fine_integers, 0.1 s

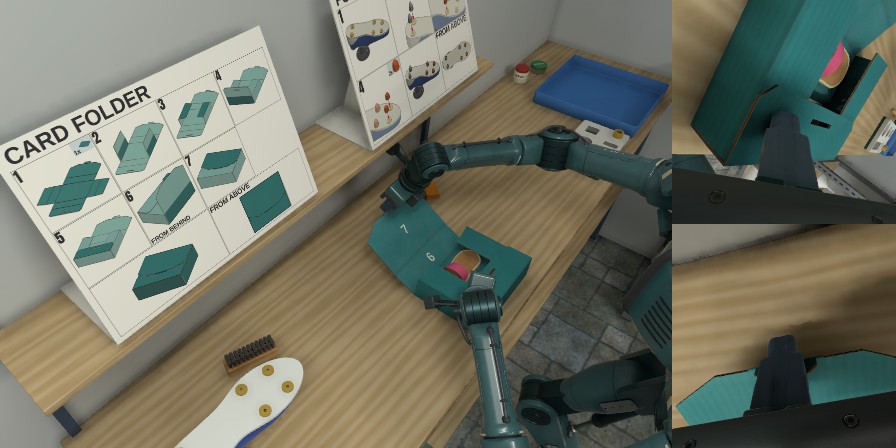R 636 -251 899, 44 -14 -89, -33 -94 -2, 0. L 389 -70 875, 2 -69 -72, 2 -72 69, 0. Base. Camera 432 656 1760, 24 -66 -71, -94 -34 0
63605,-25069,89860,29488,-5036,7274,0,38919,-7039,87518,23775,371,135,0,0,0,0

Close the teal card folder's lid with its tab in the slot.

61835,-24525,92019,29413,-5013,7443,17,39064,-6888,86520,23943,480,136,25,5,0,1
